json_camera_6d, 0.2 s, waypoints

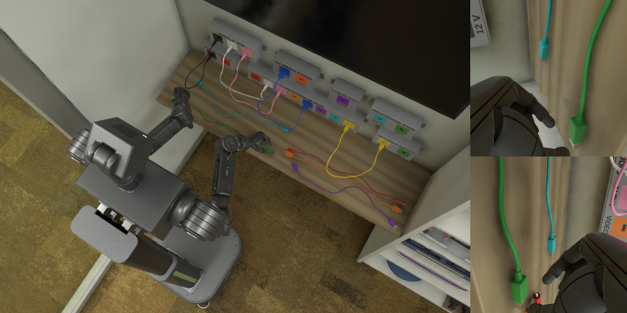R 129 -37 1716, 73 50 46, 42 -87 28, 14, tips 12 21 104, 13 58 106, 5 36 63, -8 34 56, -18 33 50. L -251 -254 1823, -60 -15 79, -53 81 -25, 14, tips 13 -21 104, 13 -58 105, 5 -37 62, -8 -34 55, -18 -33 50. Base. Camera 2504, -7 -34 -94
{"right": {"position": [0.129, -0.037, 1.716], "rotation": [-0.539, 0.015, 0.842, 0.415, -0.865, 0.281], "gripper": 0.014, "thumb": [0.012, 0.021, 0.104], "index": [0.013, 0.058, 0.106], "middle": [0.005, 0.036, 0.063], "ring": [-0.008, 0.034, 0.056], "little": [-0.018, 0.033, 0.050]}, "left": {"position": [-0.251, -0.254, 1.823], "rotation": [0.601, 0.565, 0.565, -0.526, 0.812, -0.253], "gripper": 0.014, "thumb": [0.013, -0.021, 0.104], "index": [0.013, -0.058, 0.105], "middle": [0.005, -0.037, 0.062], "ring": [-0.008, -0.034, 0.055], "little": [-0.018, -0.033, 0.050]}, "base": [0.000, 0.000, 0.000]}

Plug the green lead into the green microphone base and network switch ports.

{"right": {"position": [0.130, -0.030, 1.735], "rotation": [-0.532, 0.002, 0.847, 0.427, -0.863, 0.271], "gripper": 0.013, "thumb": [0.012, 0.021, 0.104], "index": [0.013, 0.058, 0.105], "middle": [0.005, 0.036, 0.063], "ring": [-0.008, 0.033, 0.056], "little": [-0.017, 0.033, 0.050]}, "left": {"position": [-0.249, -0.246, 1.841], "rotation": [0.600, 0.565, 0.566, -0.529, 0.811, -0.249], "gripper": 0.014, "thumb": [0.013, -0.021, 0.104], "index": [0.013, -0.058, 0.105], "middle": [0.005, -0.037, 0.062], "ring": [-0.008, -0.034, 0.055], "little": [-0.018, -0.033, 0.049]}, "base": [0.000, 0.000, 0.000]}
